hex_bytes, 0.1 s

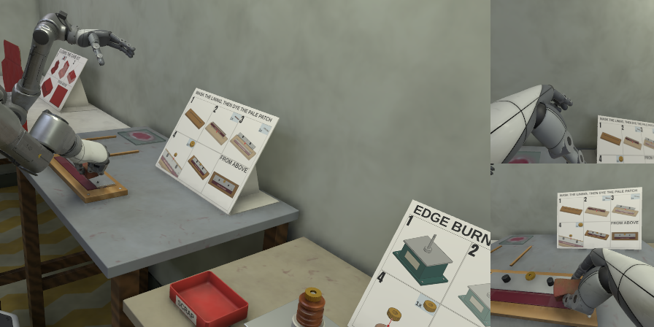R -397 481 1183, -29 80 52, 88 0 48, 8, tips 16 33 135, 17 68 136, 7 48 73, -11 45 65. L -420 211 1566, 72 56 -42, -63 26 -73, 104, tips 9 10 133, 25 -112 135, 7 -113 135, -11 -113 131. Camera 558, 3 34 94, 100 -9 0

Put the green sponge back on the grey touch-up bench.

7E48117C1800800800FFF800800800800800800800800800800800800800800801800800800000800800800800800800800800800800800800
